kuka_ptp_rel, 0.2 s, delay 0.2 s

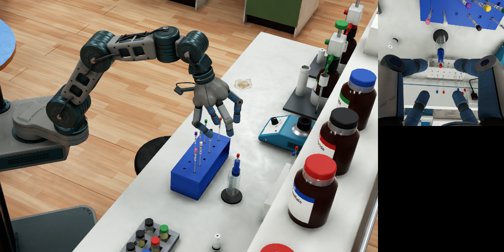R joints 44 -9 21 60 5 75 -46, 592 -416 281, 31 -24 -92, 95 16 28, 70, tips 0 -44 157, 44 0 158, 0 44 158, -45 0 158. Torso joints 580. Camera 99 -1512 1253, 26 73 -63, 95 -30 4

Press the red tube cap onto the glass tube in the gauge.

END
